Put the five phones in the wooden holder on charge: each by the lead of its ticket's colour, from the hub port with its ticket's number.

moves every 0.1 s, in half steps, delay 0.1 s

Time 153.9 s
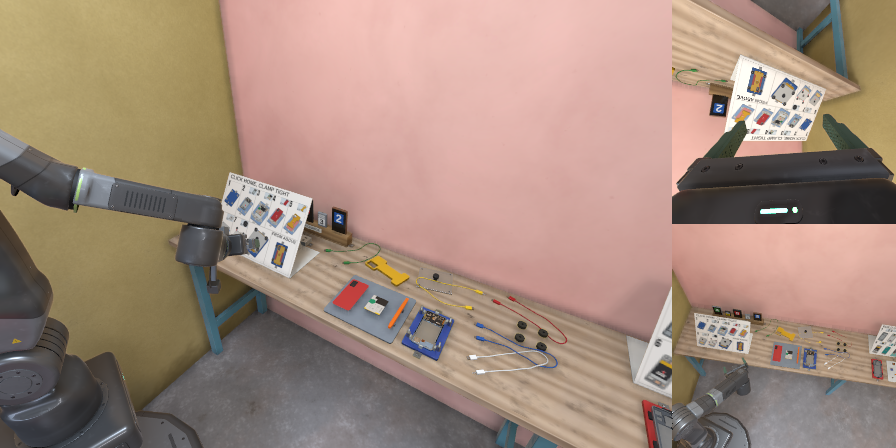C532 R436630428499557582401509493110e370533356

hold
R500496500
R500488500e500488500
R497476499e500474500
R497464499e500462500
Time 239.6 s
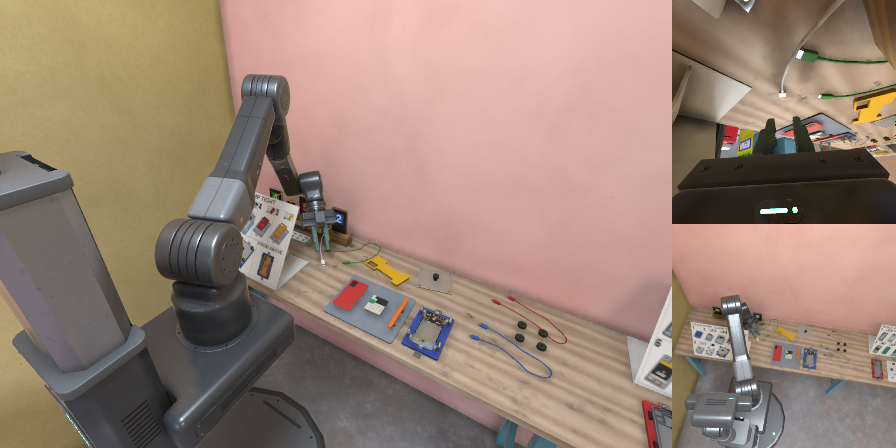C532 R492666474517577438596500527025e457543467

R500528496500508500500
R502536495503508501500
R502536495503506501500
R500530496500504500500
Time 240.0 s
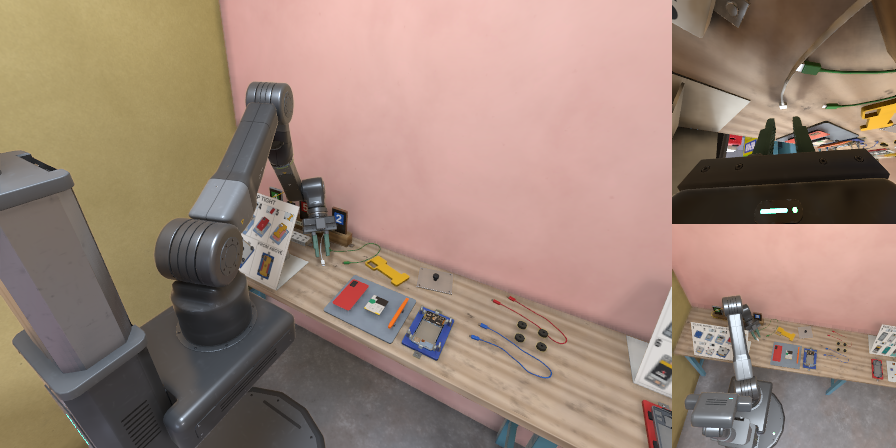C532 R492673473514577438598500522025e459549470

R500522496
R500512496
hold
R499500498
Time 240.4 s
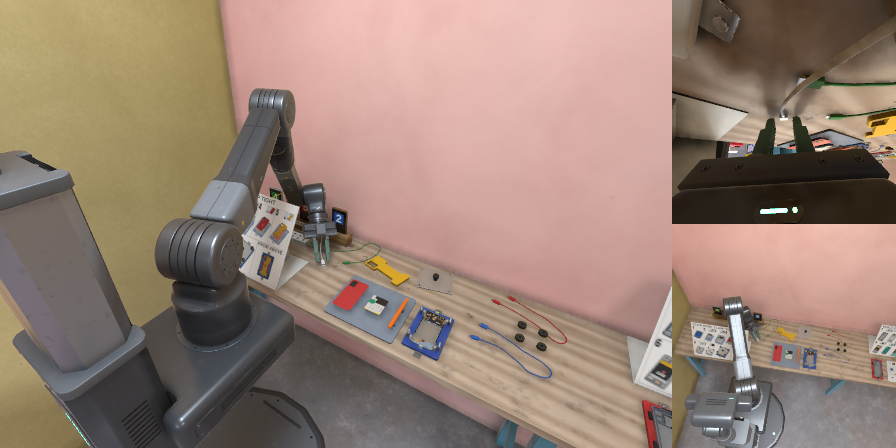C532 R492677473513577437598500521025e460552471

R500500500500500500497
hold
hold
R501498497502500499497
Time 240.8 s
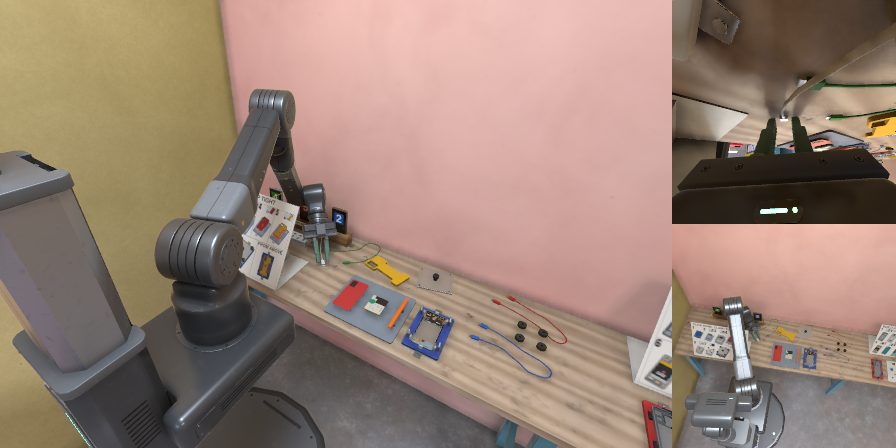C532 R492677473513576437598500521022e460552472

hold
R499498498500500500497
hold
R499500498500500500497
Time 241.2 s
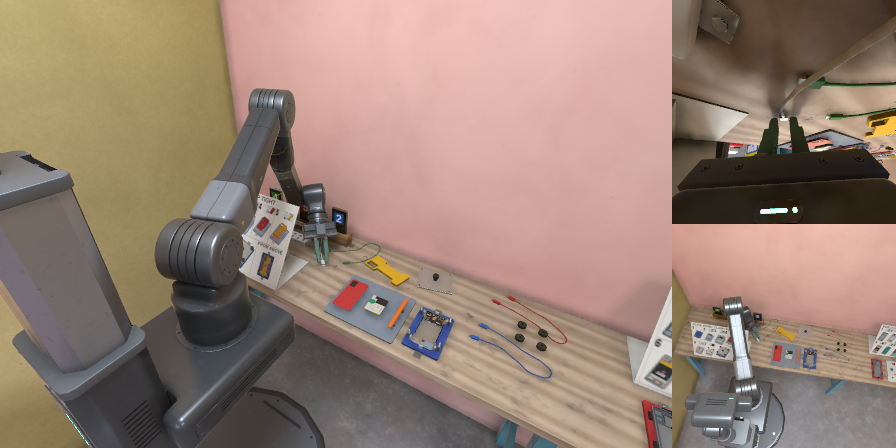C532 R492677473513577437598500521016e460552471

hold
R501498497500500500497
hold
hold
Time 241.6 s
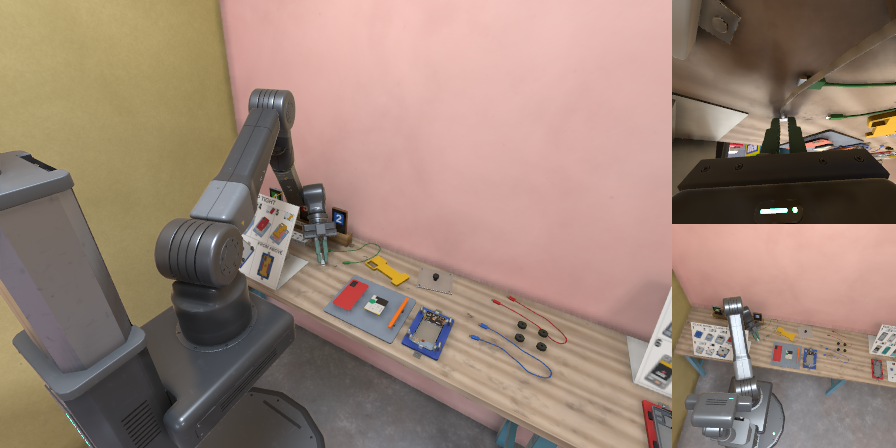C532 R492677473513577437598500521011e460552471

hold
R499502498
R499504498500500500496
R499508498500500500509
R499512498
R499516498503500501500
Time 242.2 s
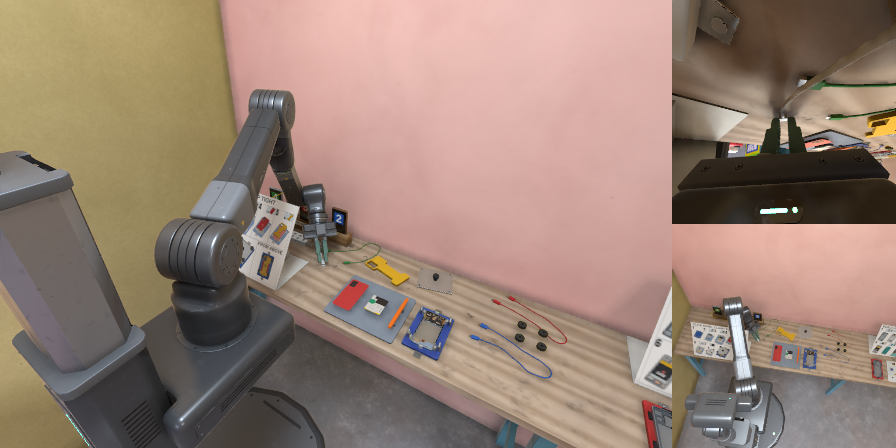C532 R492677473514576436598500521010e460553472

R499518498
hold
hold
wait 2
R500500496506504499500
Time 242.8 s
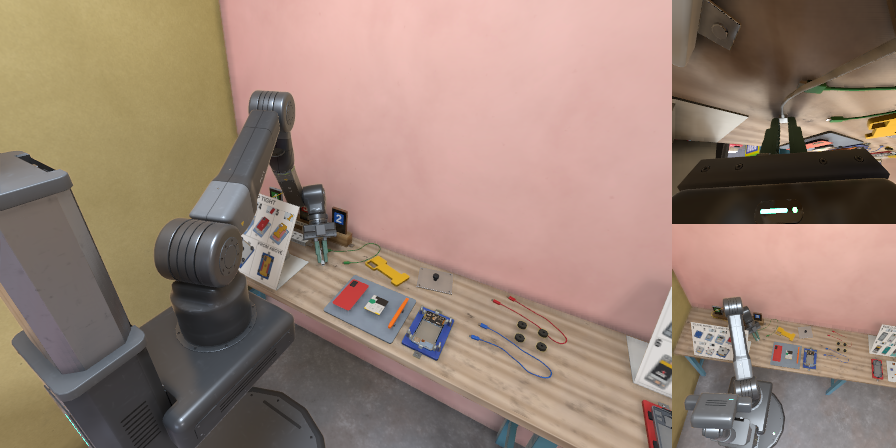C532 R492678473514576437598500521011e460553472

R499484498511510500500
R497460503516516497500
R493440509522520495500
R484442524525524493500
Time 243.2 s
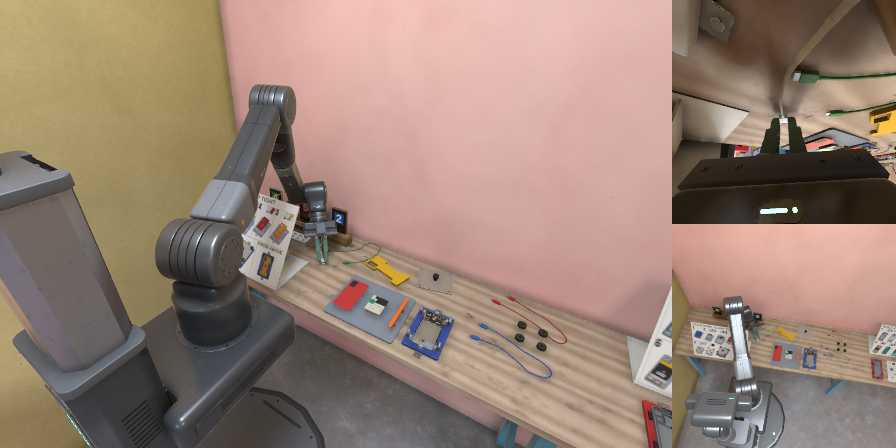C532 R491672474510582443599497512011e460543467

R478454540527524493500
R469468555528524494500
R461478567529526496500
R459486577529526496500
